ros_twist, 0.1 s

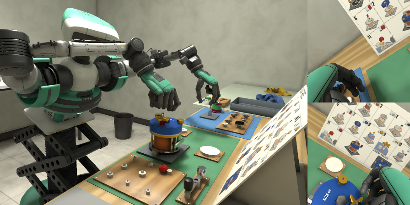R 587 -54 143, -2 14 -99, 100 0 -2, 11, tips 17 29 105, 17 67 107, 6 43 73, -10 40 61, -21 40 56. L 636 235 132, 0 0 -100, -100 -9 0, 29, tips 15 -24 124, 24 -69 125, 6 -69 125, -10 -40 66, -22 -40 59. Base. Camera 923 -683 356, -49 83 -25, 85 52 5

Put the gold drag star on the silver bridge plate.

right_twist: {linear: {x: 0.000, y: 0.000, z: 0.000}, angular: {x: 0.00, y: 0.00, z: 0.00}}
right_gripper: {position: 0.017}
right_thumb: {thumb_x: 0.000, thumb_y: 0.000, thumb_z: 0.000}
right_index: {index_x: 0.000, index_y: 0.000, index_z: 0.000}
right_middle: {middle_x: 0.000, middle_y: 0.000, middle_z: 0.000}
right_ring: {ring_x: 0.000, ring_y: 0.000, ring_z: 0.000}
right_little: {little_x: 0.000, little_y: 0.000, little_z: 0.000}
left_twist: {linear: {x: 0.000, y: 0.000, z: 0.000}, angular: {x: 0.00, y: 0.00, z: 0.00}}
left_gripper: {position: 0.029}
left_thumb: {thumb_x: 0.000, thumb_y: 0.000, thumb_z: 0.000}
left_index: {index_x: 0.000, index_y: 0.000, index_z: 0.000}
left_middle: {middle_x: 0.000, middle_y: 0.000, middle_z: 0.000}
left_ring: {ring_x: 0.000, ring_y: 0.000, ring_z: 0.000}
left_little: {little_x: 0.000, little_y: 0.000, little_z: 0.000}
cmd_vel: {linear: {x: 0.000, y: 0.000}, angular: {z: 0.00}}
